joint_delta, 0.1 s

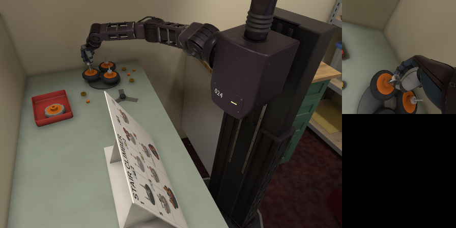R joints -30 76 31 54 56 -54 45, 267 -756 119, 1 0 -100, 22 -98 0, 12, tips 12 27 104, 20 53 105, 4 51 105, -9 35 47, -18 35 43. Torso joints 708. Base. Camera 629 372 746, -47 -60 -65, -80 61 2

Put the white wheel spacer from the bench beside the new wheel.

R518505442485518531513488t501510497i499495499m500496498r500500500l500500500 B500500500
